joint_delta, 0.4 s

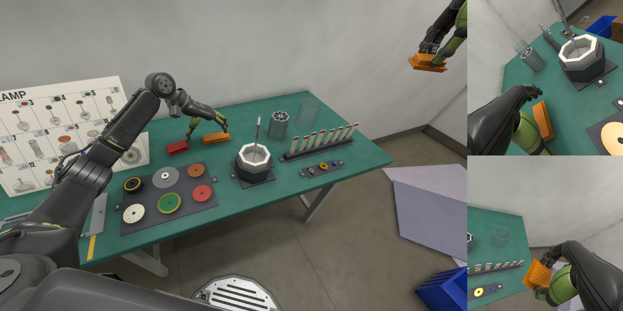R joints 99 37 -47 73 55 -108 30, 578 -302 373, 0 1 -100, 99 -16 0, 39, tips 15 20 124, 24 74 125, 6 74 125, -10 43 56, -22 41 51. L joints 54 38 -34 84 76 -83 -29, 555 210 79, -2 -1 -100, -54 84 0, 96, tips 15 22 117, 21 -115 119, 4 -116 120, -13 -116 116, -28 -113 96. Torso joints 346. Base. Head 12 48. Camera 100 17 509, 65 14 -75, 21 -98 0

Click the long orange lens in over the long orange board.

R500501501502501499501485t501517497i499491498m499491497r500500500l501499501 L590392472231487526327500t500499501i500500500m500500500r500500500l500500500 B500500500
